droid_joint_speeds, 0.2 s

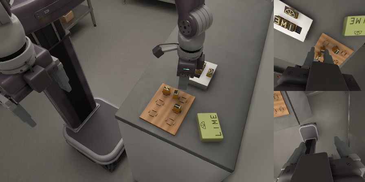R joints 20 16 20 129 0 15 -20, 314 -281 237, 0 0 -100, 0 -100 0, 94. L joints -17 61 20 69 0 29 36, 508 50 77, 1 0 -100, 32 -95 0, 31. Torso joints 910. Camera 620 -372 577, -36 49 -79, 85 53 -5

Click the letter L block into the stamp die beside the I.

[-0.01, 0.00, 0.00, 0.00, 0.00, 0.00, 0.01, 0.00, -0.14, 0.18, -0.02, -0.15, 0.01, -0.02, -0.15, 0.67, 0.001]
